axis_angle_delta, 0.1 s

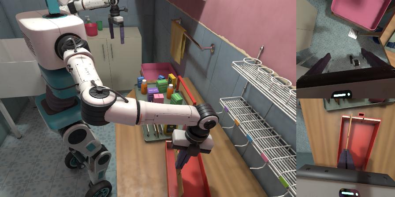R 182 -684 81, -13 11 -99, 74 -66 -17, 2. L 520 258 225, 0 0 -100, 0 -100 0, 128. Base. Camera -160 -888 687, 52 60 -61, 76 -65 2

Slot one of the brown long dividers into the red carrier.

right position: -0.4 0.3 -0.2; rotation: -0.67 -0.75 0.00 7.6; gripper: 0.0
left position: 0.1 -0.1 0.0
base: 0.0 0.0 0.0
